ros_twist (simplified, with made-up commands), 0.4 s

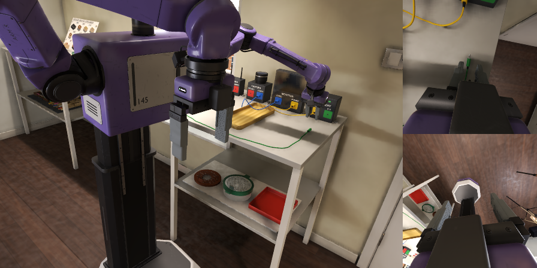R 448 -137 294, 0 0 -100, 0 -100 0, 94. L 278 696 84, -5 36 -93, 99 13 0, 29. Base. Camera 771 -455 537, -64 63 -45, 68 73 5

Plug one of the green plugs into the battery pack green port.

right_twist: {linear: {x: 0.000, y: 0.000, z: 0.000}, angular: {x: 0.00, y: 0.00, z: 0.00}}
right_gripper: {position: 0.094}
left_twist: {linear: {x: -0.003, y: 0.003, z: -0.110}, angular: {x: 0.03, y: 0.00, z: 0.00}}
left_gripper: {position: 0.029}
cmd_vel: {linear: {x: 0.000, y: 0.000}, angular: {z: 0.000}}
